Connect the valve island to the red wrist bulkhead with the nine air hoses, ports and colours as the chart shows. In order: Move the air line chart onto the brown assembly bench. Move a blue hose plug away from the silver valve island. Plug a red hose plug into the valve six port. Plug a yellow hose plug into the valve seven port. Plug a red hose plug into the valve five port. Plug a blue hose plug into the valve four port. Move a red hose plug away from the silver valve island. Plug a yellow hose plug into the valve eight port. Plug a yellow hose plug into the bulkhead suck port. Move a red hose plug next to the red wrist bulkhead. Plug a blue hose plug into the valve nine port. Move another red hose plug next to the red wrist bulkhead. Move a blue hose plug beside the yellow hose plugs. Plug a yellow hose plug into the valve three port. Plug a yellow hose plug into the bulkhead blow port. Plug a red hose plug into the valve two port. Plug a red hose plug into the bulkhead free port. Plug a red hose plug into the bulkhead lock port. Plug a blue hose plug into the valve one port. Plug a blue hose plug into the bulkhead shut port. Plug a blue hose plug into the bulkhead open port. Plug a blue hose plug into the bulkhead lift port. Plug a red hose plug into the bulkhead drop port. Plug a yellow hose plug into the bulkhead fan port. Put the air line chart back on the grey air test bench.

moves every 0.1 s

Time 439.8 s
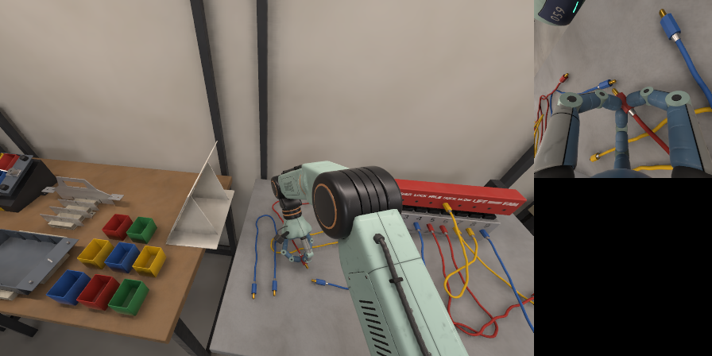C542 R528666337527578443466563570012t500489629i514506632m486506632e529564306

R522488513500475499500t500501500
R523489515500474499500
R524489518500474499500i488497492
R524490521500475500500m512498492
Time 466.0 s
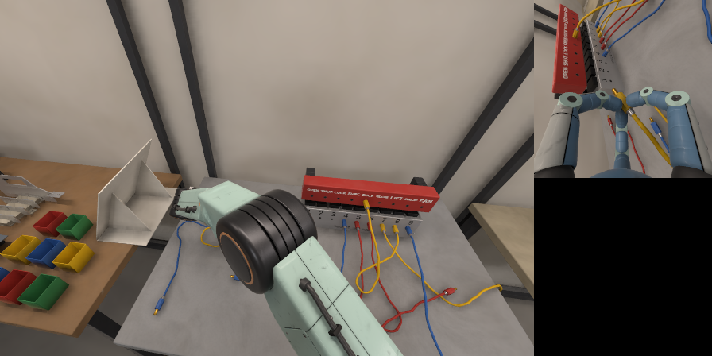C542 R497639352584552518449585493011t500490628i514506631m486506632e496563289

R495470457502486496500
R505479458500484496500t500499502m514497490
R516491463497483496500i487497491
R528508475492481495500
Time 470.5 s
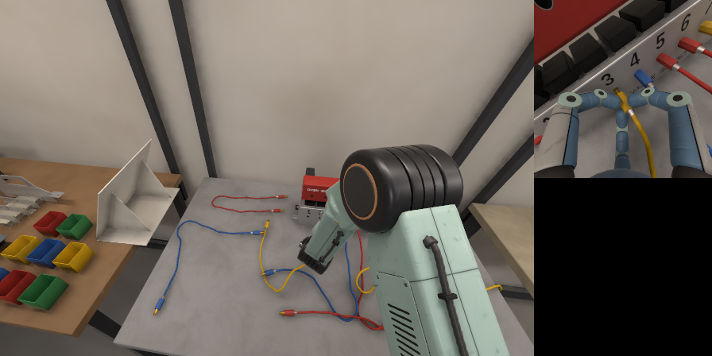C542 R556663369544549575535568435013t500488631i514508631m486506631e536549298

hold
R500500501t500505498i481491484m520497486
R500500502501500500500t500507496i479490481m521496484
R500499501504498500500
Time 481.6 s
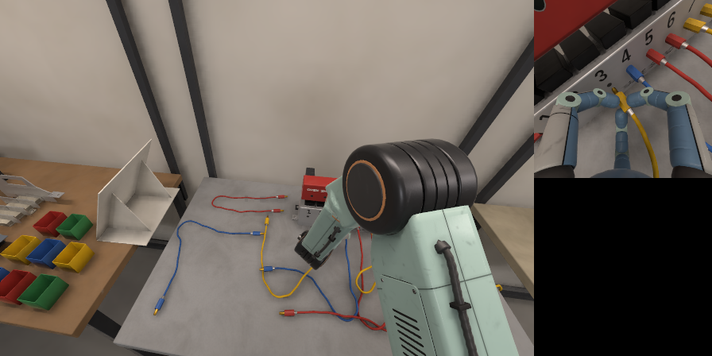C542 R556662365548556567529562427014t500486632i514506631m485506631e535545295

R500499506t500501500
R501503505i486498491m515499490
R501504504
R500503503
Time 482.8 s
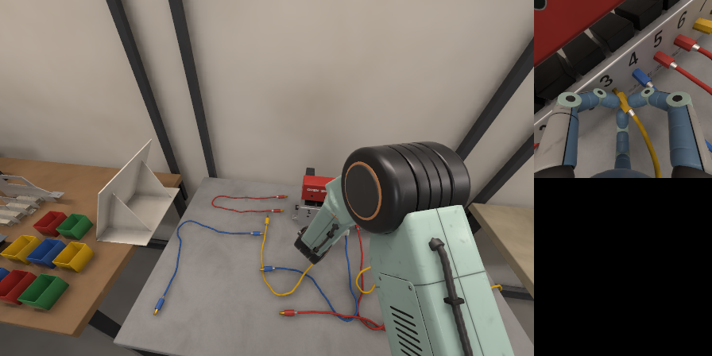C542 R557663369548556567529562427014t500486632i514508631m486507631e535547296

hold
hold
hold
R500500502t500507496i478492482m522494481
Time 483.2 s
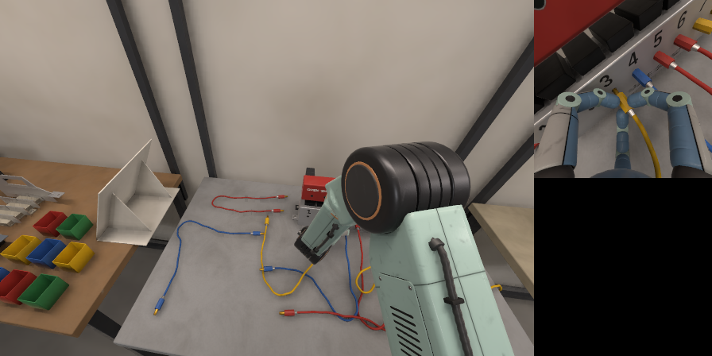C542 R557663369548556567529562427014t500486631i514508631m486507631e535547296

R501500503501499500500t500508495i477491480m524493479
R501500501506496499500t500508496i477490480
R502500500512493498500i477490479m524492479
R502500500515491498500i476490478m524491478
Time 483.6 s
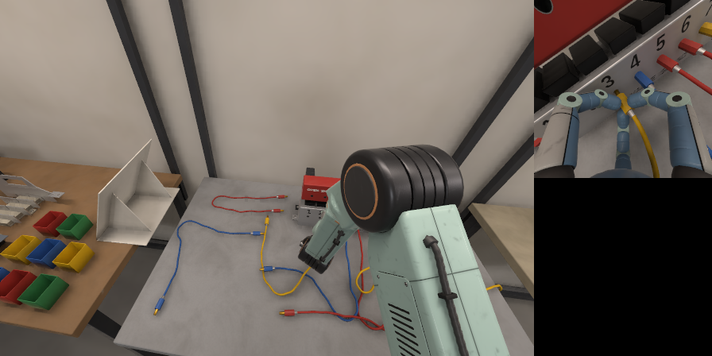C542 R557663369544547577536569437012t500489630i513508631m487508631e536549298

R501499500514490498500i477490480
R500498502509493499500i477491480m523492480
R500499504t500505498i478492481m522492481
R500499506t500504498i478492482m522493482
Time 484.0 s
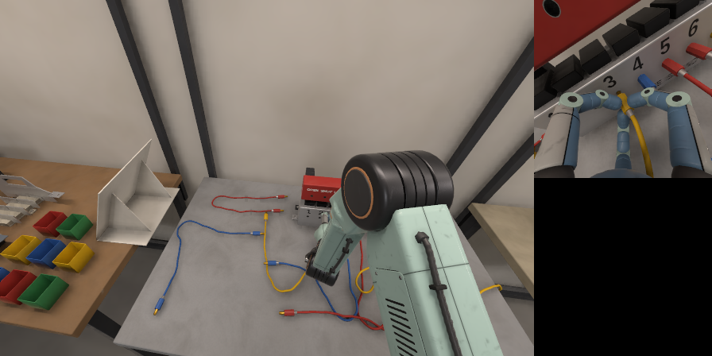C542 R557662370538538584541575448012t500489630i513508631m487508631e538553301

R500500506501500500500t500503499i479492483m521493483
Rt500502499i479493483
R500500503t500502500i480493484m520494484
Rt500501500
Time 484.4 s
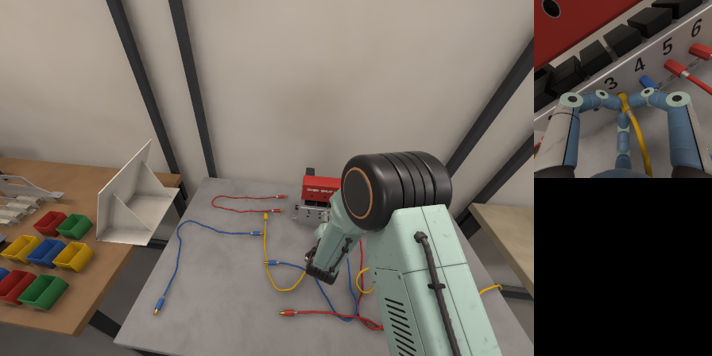C542 R557662371538538585541575448012t500489630i513507631m487508631e538554302

hold
Ri480494484
hold
Rt500501500i485494488m515494488
R500499502i494498497m506498497
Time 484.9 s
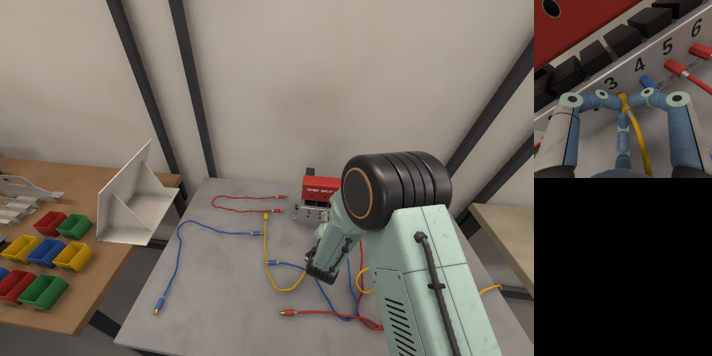C542 R557662371538538585541575448012t500489630i513507631m487508631e538554302

Rt500499500i501500500m499500500
Rt500497500i503502500m497502500
R500499502t500494500i504503500m496503500
Rt500490501i506505501m493504501
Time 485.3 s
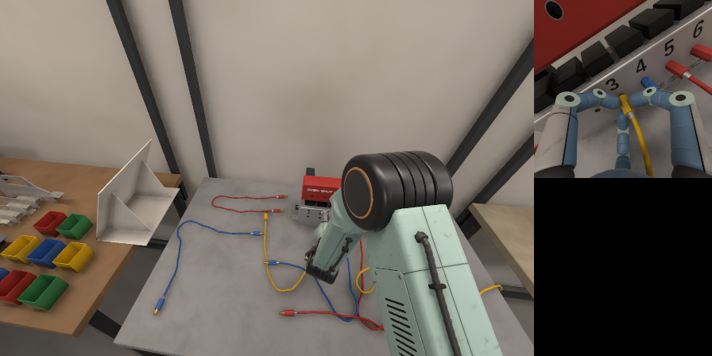C542 R557662371538537585541575449020t500485630i517509631m483510631e538554301

Rt500492502i504503501m493504502
Rt500494502
Rm500500501
hold
R500500501
Rm501499500
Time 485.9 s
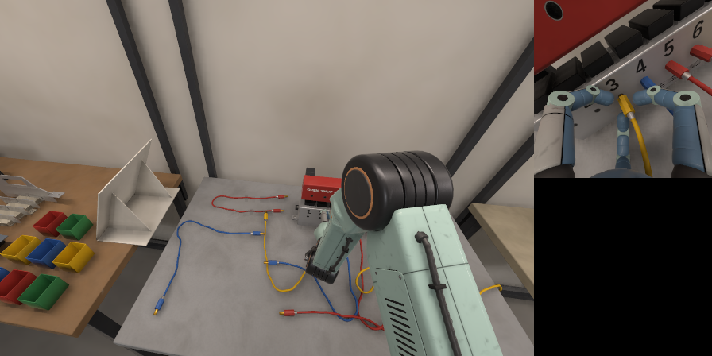C542 R557662371538537585541575449030t500478632i520512632m480512632e538554302

Rt500499501
Rt500498501
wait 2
R500505491t500504500i496498500m504498500
R499509482
R499508486t500505500i496498501m504498500
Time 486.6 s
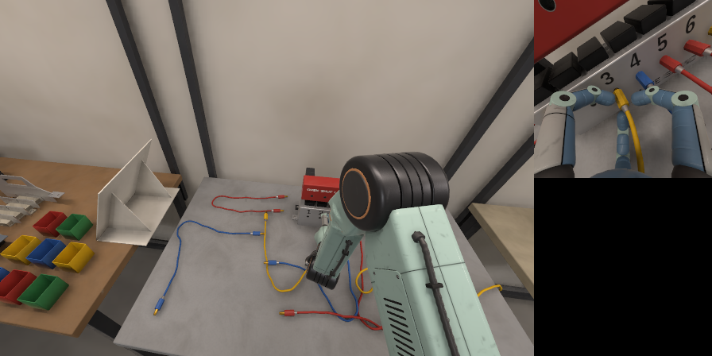C542 R557664367538537585541575449024t500480632i518510632m482510633e537555302

Rt500504500i496498500m504497500
Rt500498500i496498500m504497500
Rt500498500i495498500m504497500
R500498502i496498500m504498500
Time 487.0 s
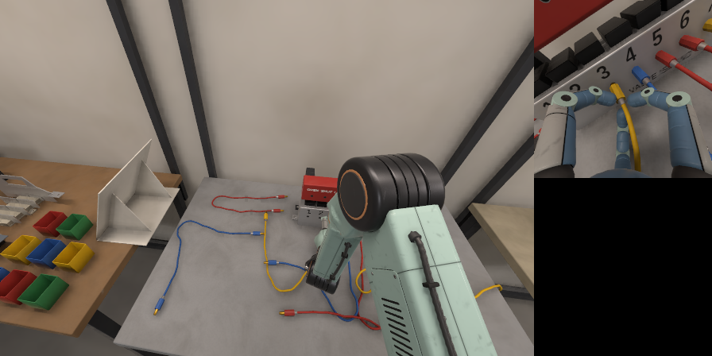C542 R557665366538537585541575449018t500481633i514508632m486508633e537555302

R500494504i496498500m505498500
R501496507i496498500m505498500
R502499509i498499500m501500500
R502501510t500505498i495497497m505497496
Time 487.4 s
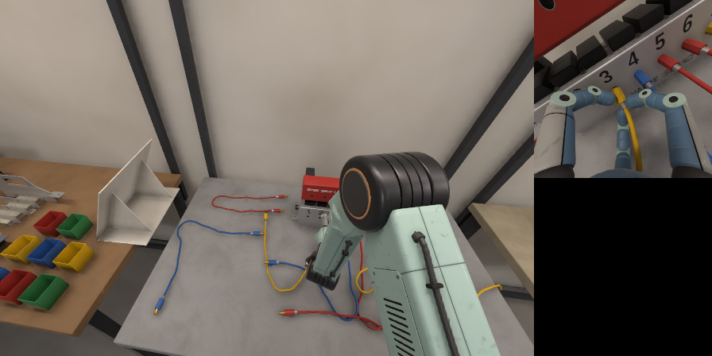C542 R557664368538538585541575448014t500480633i511507633m489507633e537554302

R502502511
R501502511
R499500510t500502499i495496498m506496497
R497498510t500503499i494496498m507496497
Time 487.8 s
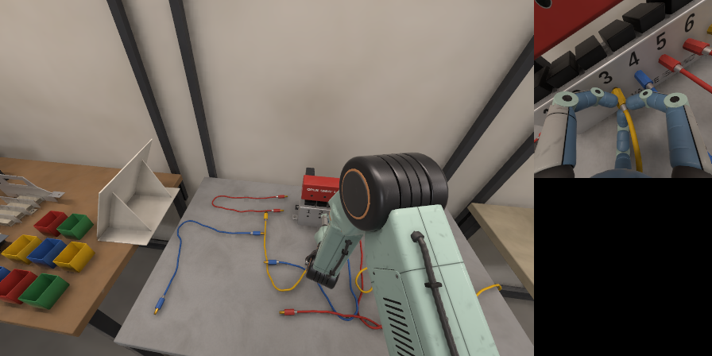C542 R557664369538538585541575448012t500483631i510507630m489507631e538555303

R497496510i493495497m508495496
R498496509t500503498
R500496509i492493496m509493495
R502497509t500502498i491493495m510493494
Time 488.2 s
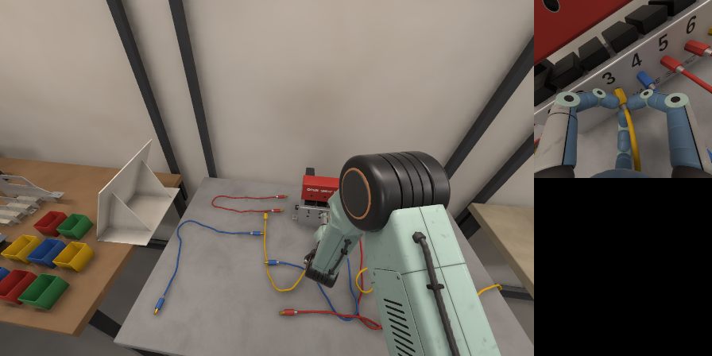C542 R556663369538538584541575448012t500486630i511508631m489508632e537554302

R503498509t500502499i490493495m510492494
R504500509t500503498i490492494m511492493
R504501509i489492494m512491493
R502501509t500504498i488492493m512491492
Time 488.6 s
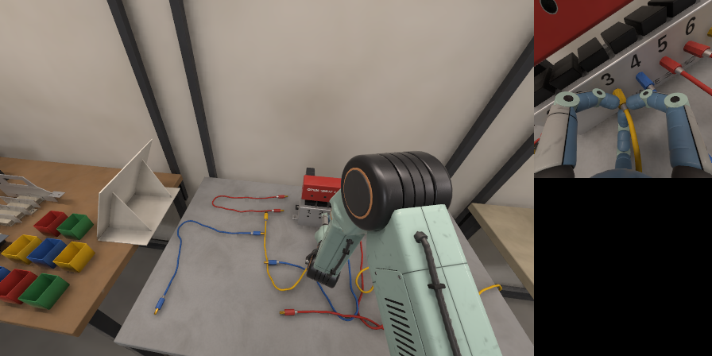C542 R557663369538538585541575448011t500486630i511508631m489508632e538554302

R500500508t500505498m513491492
R499500505i487491492m514491491
R500500501t500506497i487491491m514490490
R500501498t500507496i486491490m515490489
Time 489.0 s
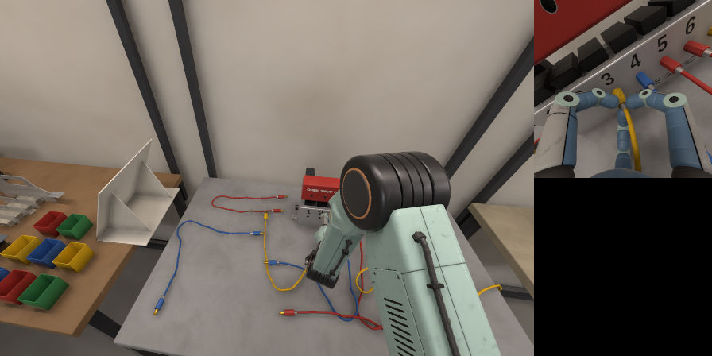C542 R557663369538538585541575448011t500485631i510507632m489507633e537554302

R499501497t500509495i485490488m517490487
Rt500510494i484490487m517490486
Rt500511493i483490486m518490485
R500500498t500512493i482490485m519489484
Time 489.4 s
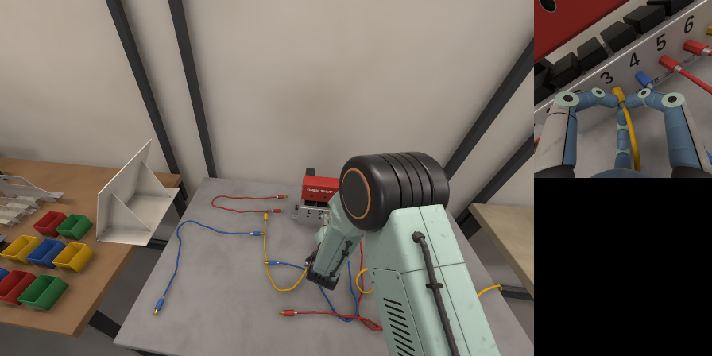C542 R557663368538537585541575449010t500484632i510506633m489506634e537554302

Rt500513492i481489484m520489483
hold
Rt500514491i479489481m521488480
hold
Rt500515490i478488480m522487479
R499500499i477488479m523487478
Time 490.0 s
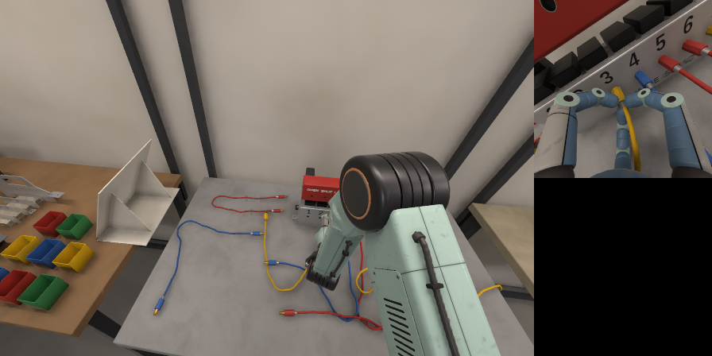C542 R557663368538537585541575449010t500485632i510505634m490506634e537554302

R499500500t500516489i477487478m524487477
R500500503t500517488i476487477m524486476
R501501507i476486476m525486475
R503502509
